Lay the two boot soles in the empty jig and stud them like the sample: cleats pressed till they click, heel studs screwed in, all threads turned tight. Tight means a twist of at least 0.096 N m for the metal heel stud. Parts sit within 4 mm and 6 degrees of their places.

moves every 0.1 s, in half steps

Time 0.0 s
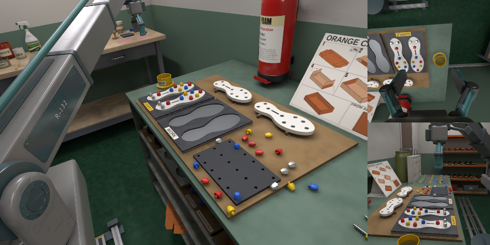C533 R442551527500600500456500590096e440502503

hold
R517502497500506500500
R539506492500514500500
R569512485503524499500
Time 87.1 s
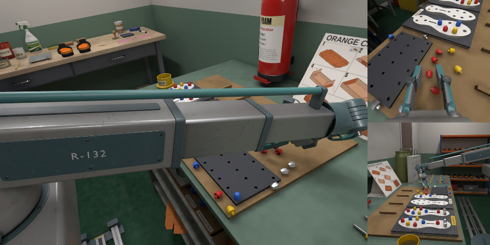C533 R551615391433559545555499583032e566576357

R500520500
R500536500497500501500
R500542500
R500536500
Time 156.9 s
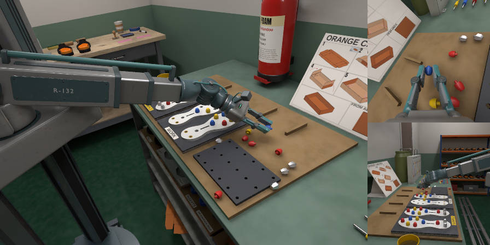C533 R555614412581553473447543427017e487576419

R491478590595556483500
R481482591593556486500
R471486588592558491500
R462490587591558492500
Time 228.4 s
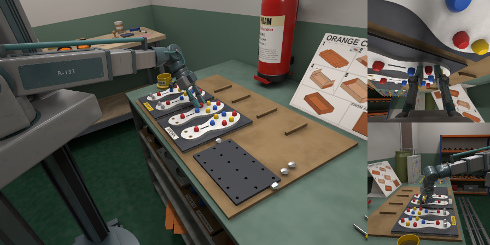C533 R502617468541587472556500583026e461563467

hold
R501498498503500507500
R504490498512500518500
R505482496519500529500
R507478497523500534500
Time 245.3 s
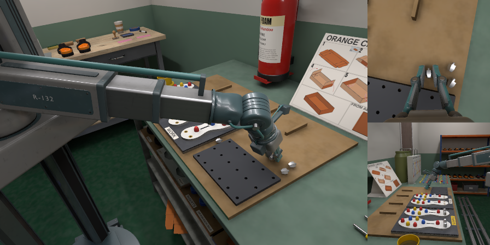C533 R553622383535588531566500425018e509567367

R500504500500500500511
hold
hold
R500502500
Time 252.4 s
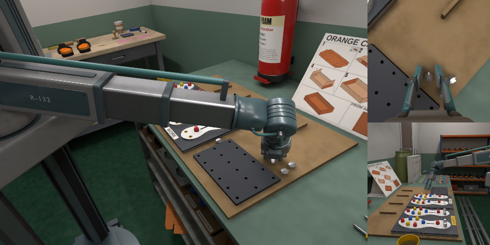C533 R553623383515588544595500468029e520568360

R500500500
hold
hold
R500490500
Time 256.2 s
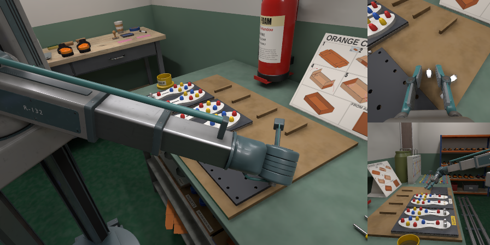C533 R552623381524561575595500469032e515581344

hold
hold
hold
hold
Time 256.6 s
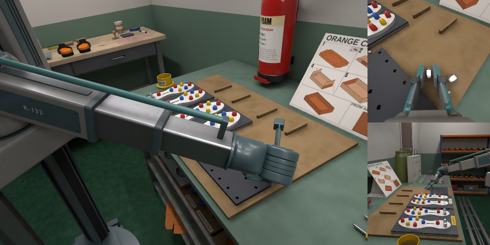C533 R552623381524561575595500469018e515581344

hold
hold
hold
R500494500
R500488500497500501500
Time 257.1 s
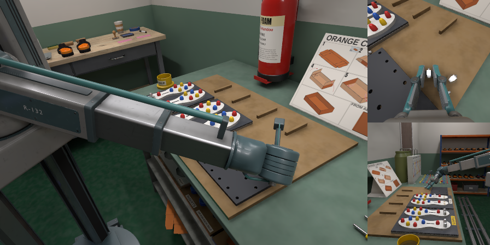C533 R552622381524561575595500469018e515581344

R500484500489494502500
R500484500477486502500
R501488503469480504500
R502492504463476505500
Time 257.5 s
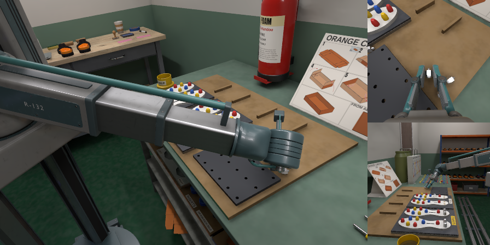C533 R552620381518571568597498477018e518575346

R501498506460476507500
R502504504460478507500
R502510504464480508500
R503514502471484507500
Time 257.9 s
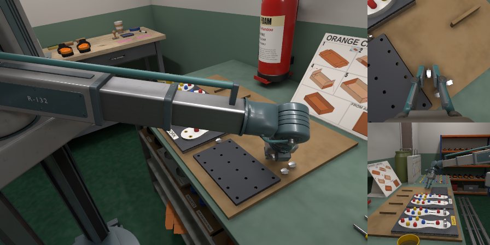C533 R553621382508584553599498489018e524568355

R501514503
R500514500491496503500
hold
R500504500500500500511
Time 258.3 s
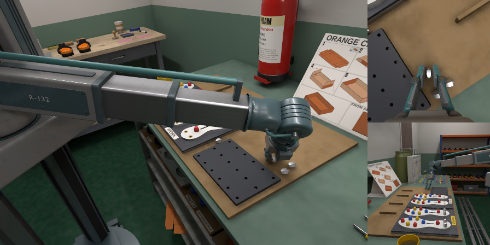C533 R553623382503588547600500494018e527568358

hold
hold
hold
hold
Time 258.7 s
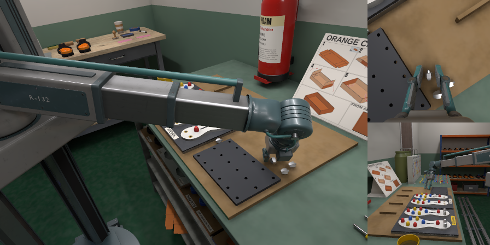C533 R553623382503588547600500493029e527568358

hold
hold
hold
R500490500
R501480503
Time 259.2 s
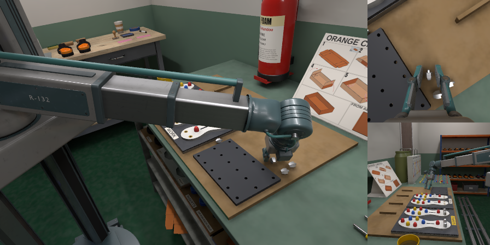C533 R553623382503588547600500493029e527568358

R509468515495494497500
R514462533490488493500
R507462559481480492500
R487468578475474491509
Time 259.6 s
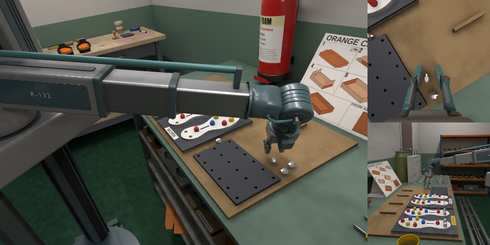C533 R554617387503590543600497499029e528561364

R457480584471468493500
R430488581469468492500
R409496570468468494500
R397500559468468494500
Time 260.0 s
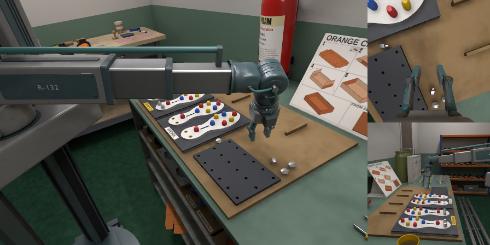C533 R545614401501597526598494519038e519556384

R389504549467468495500
R389504542469468496500
R394506534471470498500
R406508527475474498500
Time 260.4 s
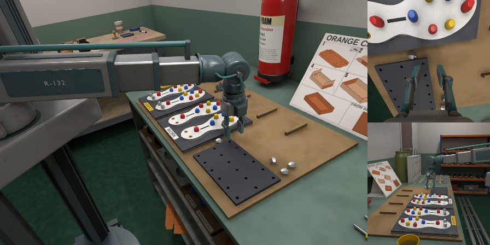C533 R526615408501600508592497538038e501555400

R428510520484482499500
R451510513492490502500
R474506507
R489504502499498502500
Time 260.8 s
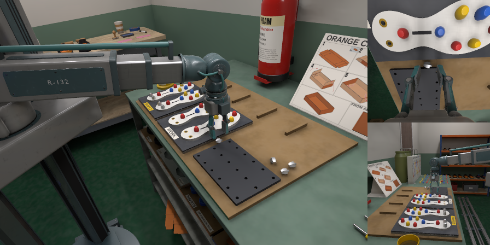C533 R516616411500600500589500546038e491555405

hold
R500500500
hold
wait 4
R500516500
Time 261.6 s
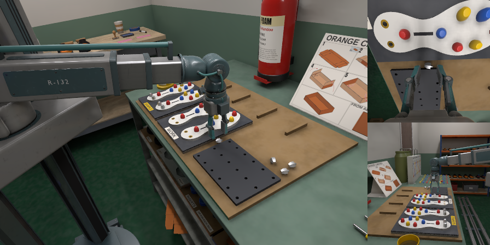C533 R515616411500600500589500546038e491556405

R500532500
R500540500
R500534500
R500524500
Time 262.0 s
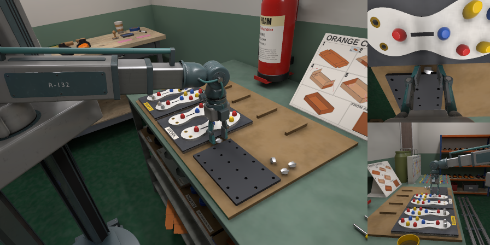C533 R515622411500600500589500546038e491560406

R500516500
hold
hold
hold
R500500500500500500462
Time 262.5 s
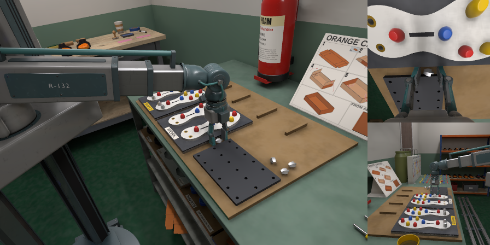C533 R515624411500600500589500546038e491562406

hold
hold
hold
hold
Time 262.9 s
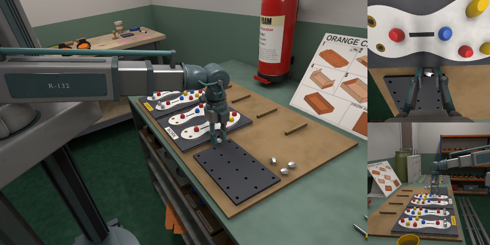C533 R515624411500600500589500546023e491562406

hold
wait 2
R500494500
R500486500
R508472498502496497500
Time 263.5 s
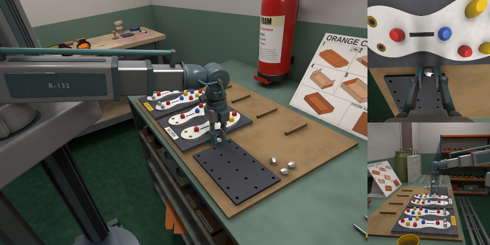C533 R515623411500600500589500546023e491561406

R522460495502492494500
R552456491503486492500
R579462485502480494500
R601482480499476497500
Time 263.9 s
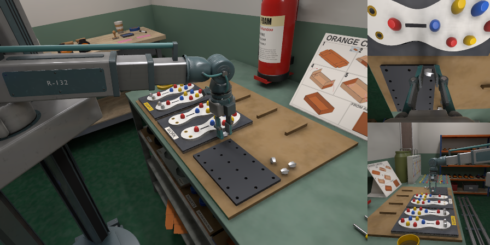C533 R522616410504600501585496552023e496556404

R607504479498474499500
R593524482498476503500
R568536487497480505500
R542538491498488506500
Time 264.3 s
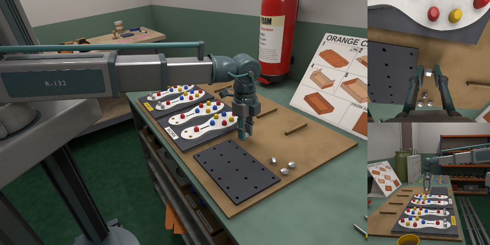C533 R539619407502600501577498564023e513558402

R520534494
R507526497
R500516500
R500508500
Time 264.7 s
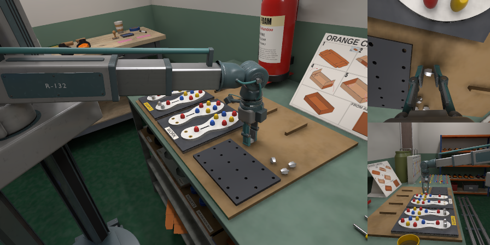C533 R541624406500600501575499566023e517562401

R500504500500500500511
hold
hold
hold
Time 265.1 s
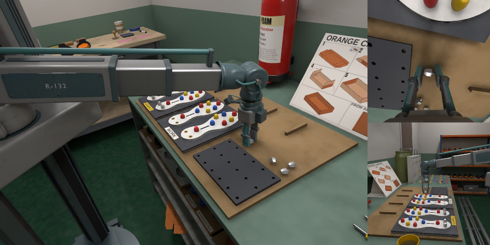C533 R541624406500600501575499566032e517563401

hold
hold
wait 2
R500490500
R500478500
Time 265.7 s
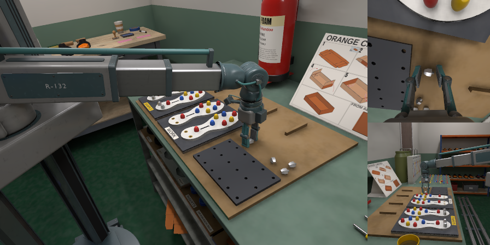C533 R541624406500600501575499566034e517563401

R502468501509508494500
R501462503518516488500
R501462503531528482500
R501462503540536479497
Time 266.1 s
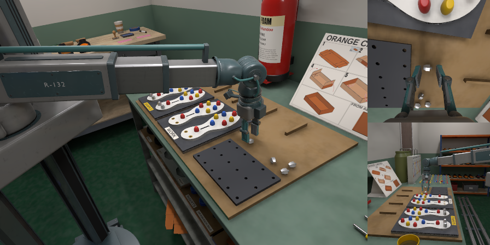C533 R541618406506599509580490559034e513558398

R502464501546542477500
R502464501549546477500
R502462501549548480500
R502462501549548480500
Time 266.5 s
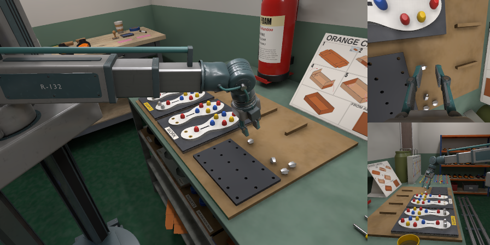C533 R542612407525592532589466530031e503556387

R500462500550550482500
R498462499550550485500
R496460495554552487500
R493464493554554490500
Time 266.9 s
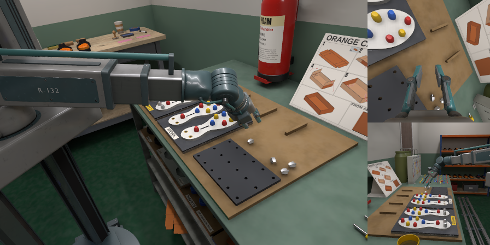C533 R541605407545576547588454491031e491557380

R490486489558558495500
R490510489559562501500
R492532490562564507500
R495542492564566511500
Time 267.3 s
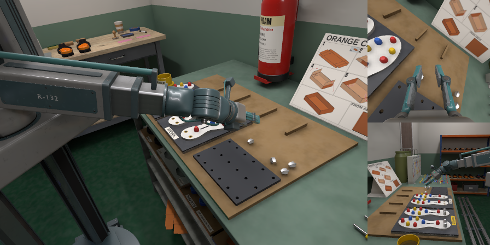C533 R540605405563558551576465446031e480565376

R496546495565568514500
R498548496562566514500
R498546496544548512500
R498540499525526509500
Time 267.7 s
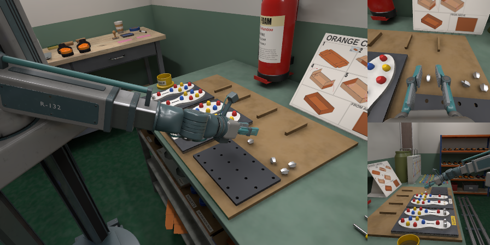C533 R540613404577546543551496414031e472577379

R500526500508510505500
R500512500
hold
hold
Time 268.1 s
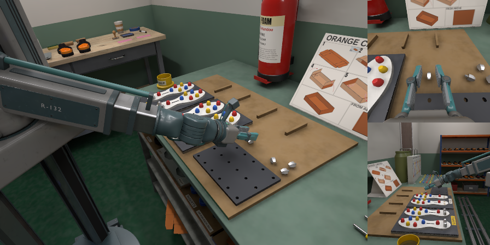C533 R539616404578547542547500412031e472580380

hold
hold
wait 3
R502518501500496500500
R502534501499492502500
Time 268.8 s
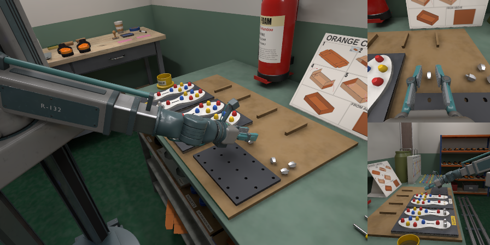C533 R539617404578547543548500412031e472580380

R502540501
R502534501
R500524500
R500516500
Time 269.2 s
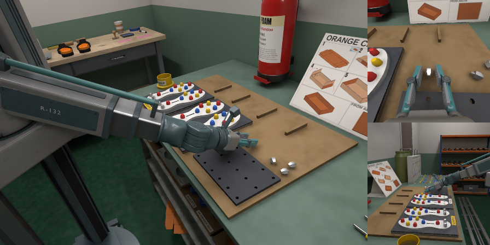C533 R540623404576547544550500413031e474585379

R500508500
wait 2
R500502500
R500502500500500500469
hold
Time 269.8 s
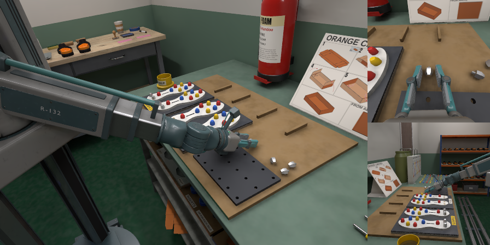C533 R540623404576547544550500413031e474586379

hold
hold
hold
hold
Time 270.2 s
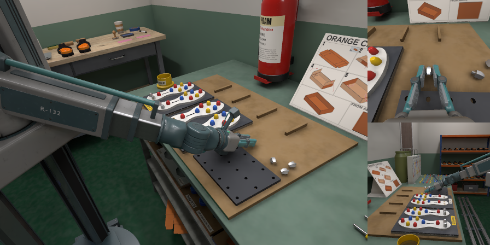C533 R540623404576547544550500413018e474586379

hold
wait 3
R500496500
R499488502498498499500
R495468504492490497500
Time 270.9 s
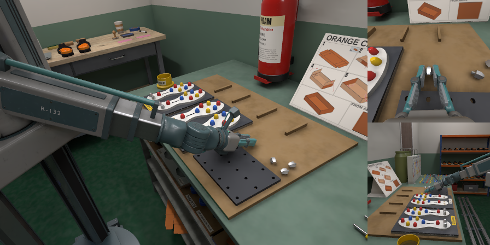C533 R540623404576547544550500414018e474585379

R486450507483478496500
R469440515471464498500
R450442522461452498500
R436452528453448503500
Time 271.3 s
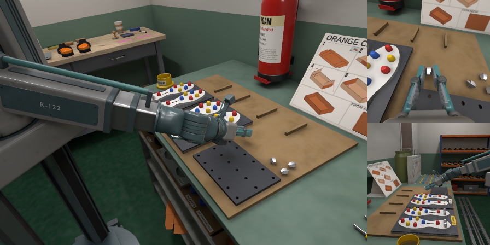C533 R535614407568553550565487425018e473575378

R430464531451448506500
R430474531448450509500
R431482529449452512500
R432488527448456514500
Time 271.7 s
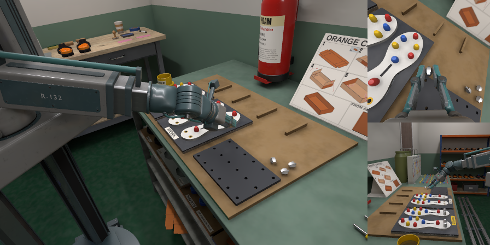C533 R523608412550571549585472455018e470562383

R433492526446458513500
R433494526446460513500
R436496525446462513500
R437500523446466513500
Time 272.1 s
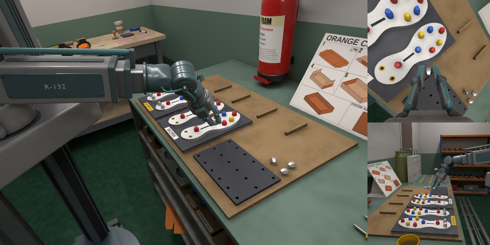C533 R511607417534588534594469486018e468553393

R440502523445468512500
R441504521445470512500
R444504521444472509500
R446504520444474509500
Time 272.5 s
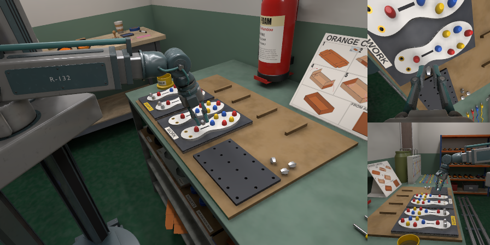C533 R501608420524597509596475513018e464549408

R447508518445474507500
R449510519445476507500
R452514519443478506500
R456518517445480504500
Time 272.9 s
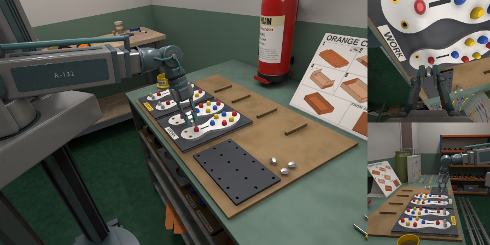C533 R492609424521596479593487534018e459551424

R460522514447482504500
R469526511463486505500
R480526509481492504500
R490518505492496505500
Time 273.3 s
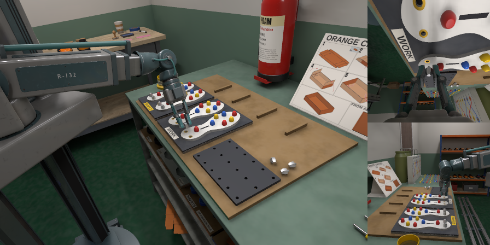C533 R486613426521588458590499544018e454558435

hold
hold
R498502499
hold
